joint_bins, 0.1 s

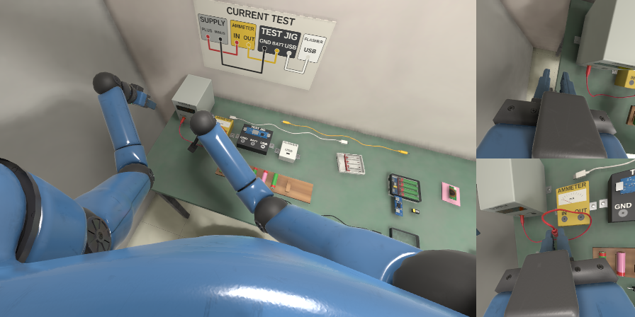R joints -45 29 83 -16 -80 54, 567 189 137, 55 17 -82, -10 -96 -27, 11. L joints 29 32 81 18 -90 -37, 649 450 143, 47 -10 -88, -20 -98 0, 24. Torso joints 695. Base. Camera 95 8 782, 47 6 -88, 12 -99 0

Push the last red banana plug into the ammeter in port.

128 127 125 123 135 116 0 128 128 128 128 128 128 65 128 128 128 128
